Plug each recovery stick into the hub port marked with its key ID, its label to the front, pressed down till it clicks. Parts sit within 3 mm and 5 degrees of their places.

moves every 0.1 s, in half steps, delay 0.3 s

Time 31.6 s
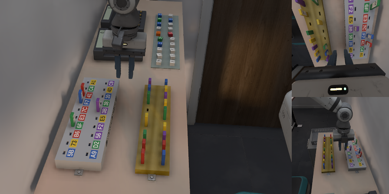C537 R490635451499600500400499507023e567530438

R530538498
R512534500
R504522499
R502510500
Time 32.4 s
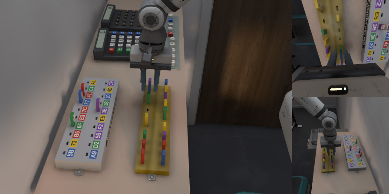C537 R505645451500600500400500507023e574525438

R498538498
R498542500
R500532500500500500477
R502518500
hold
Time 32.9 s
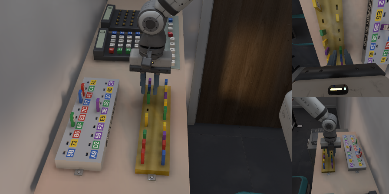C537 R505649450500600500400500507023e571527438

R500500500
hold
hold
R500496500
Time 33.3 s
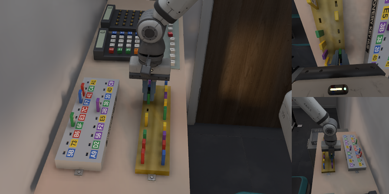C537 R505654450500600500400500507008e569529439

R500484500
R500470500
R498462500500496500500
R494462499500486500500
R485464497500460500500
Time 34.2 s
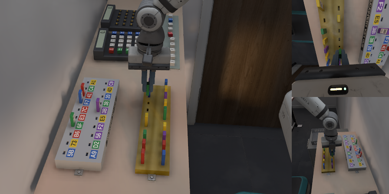C537 R504645450499600500400499493007e573526438

R462490494500394500500
R462494494500394500500
R462496494500394502500
R462498494500392502500
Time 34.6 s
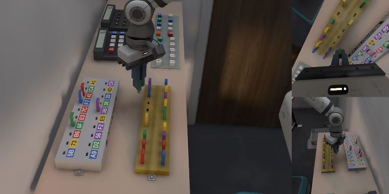C537 R497640449500600500428500431007e570528437

R462500494500392500500
R460500494500394500500
R460500494500394502500
R460500494500392502500
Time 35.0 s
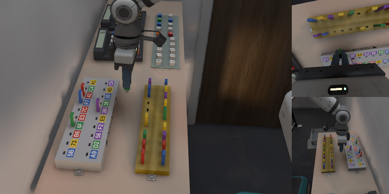C537 R489640448500600500497500400007e566531437

R462502494502394500500
R462506494502398500500
R464508493500406502500
R468516494500430502500
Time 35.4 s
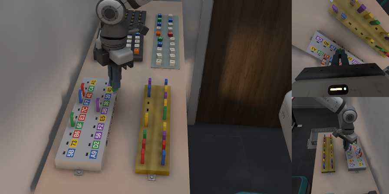C537 R480640446500600500568500427007e560536436

R473522495500456500500
R485524497500478500500
R496518499
R502508500
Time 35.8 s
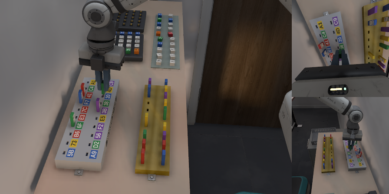C537 R472641445500600500599500483007e555542436

hold
R500500500500500500500
hold
R500500500
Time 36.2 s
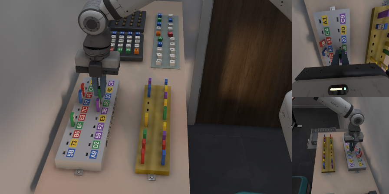C537 R470645444500600500600500493007e552545436

R500508502
R498516502
R500522500
R500524500
R500526500
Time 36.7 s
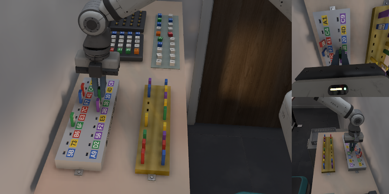C537 R470646444500600500600500493007e552545436

R500528500
R500524500
R500522500
R500512500
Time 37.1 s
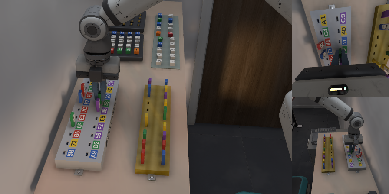C537 R470650445500600500600500493007e551547436

R500500500
R500498500
hold
hold
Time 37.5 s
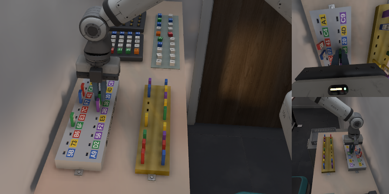C537 R470650445499600500600501493007e551547436

hold
hold
R500496500
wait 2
R500498500500500500510
R500500500500500500508
hold
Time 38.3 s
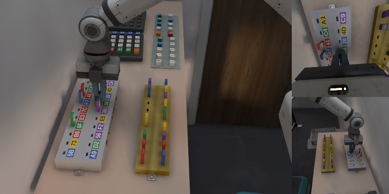C537 R470650445500600500600500493007e551546436

R500498500500500500506
R500478500
R504454497
R520434490
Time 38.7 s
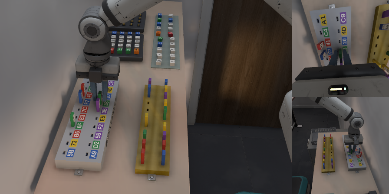C537 R470650445500600500600500493015e551546436

R538428478
R564446462
R584476450
R593498446
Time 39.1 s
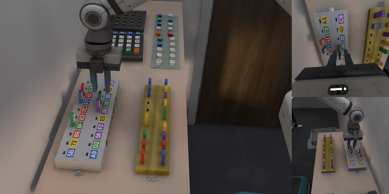C537 R473640443500600500600500493023e554542435

R590504449
R581514455
R566524462
R545534472
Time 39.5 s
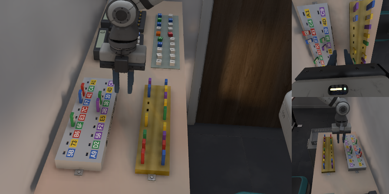C537 R490635433499600500600501493023e567529431

R527538484
R513534493
R504524497
hold
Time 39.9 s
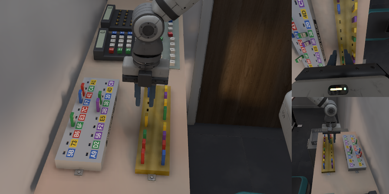C537 R502641426500600500600500493023e575524427

R500502500
hold
hold
R500518500
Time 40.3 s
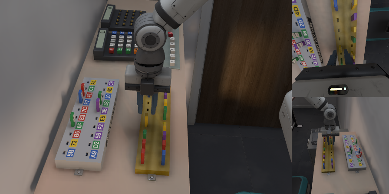C537 R503645426500600500600500493023e573525427

R500536500
R500544500
R500536500
R500518502
R500506500
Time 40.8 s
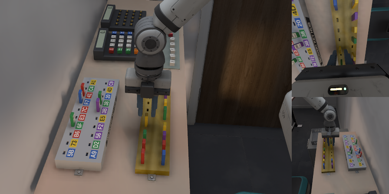C537 R503648426500600500600500493023e571527427

hold
R500500500500500500477
hold
hold
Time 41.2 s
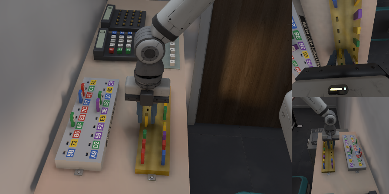C537 R503653426500600500600500493023e568529427

hold
hold
hold
R500494500
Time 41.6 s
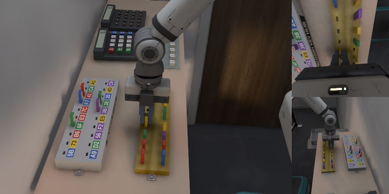C537 R503653426500600500600500493008e568529427

R500476500
R496456499
R473440489
R446440476
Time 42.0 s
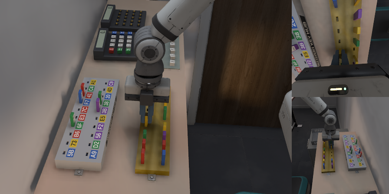C537 R503653426500600500600500493007e568529427

R421458465
R408480460
R399494457
R399500457
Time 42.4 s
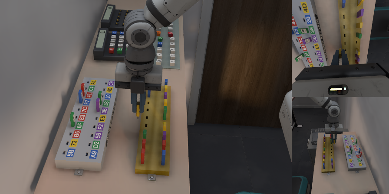C537 R496641423500600500600500493007e570527426

R402500459
R404502460
R413504463
R424508467
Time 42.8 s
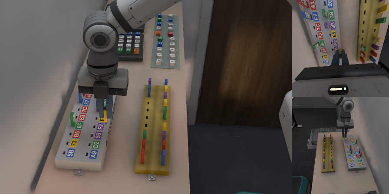C537 R475639414501600500600499493007e558538422

R442516475
R460524484
R480524492
R493520497
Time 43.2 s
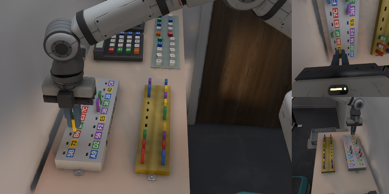C537 R457640406501600500600499493007e546553417

R500510500
hold
hold
R502508500
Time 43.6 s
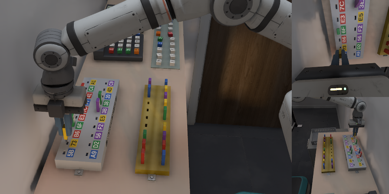C537 R453645404500600500600500493007e542561416

R500518502
R500524502
R500524500
R502528500
R502532500
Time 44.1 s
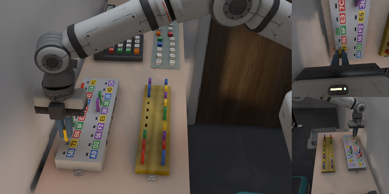C537 R453647404500600500600500493007e541562416

R502528500
R502526500
R500514500
R500502500
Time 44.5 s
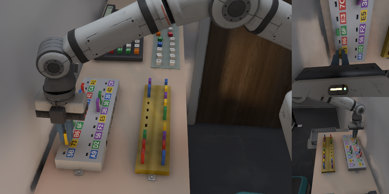C537 R453650405499600500600501493007e541563416

R502500500
R502498500
hold
hold
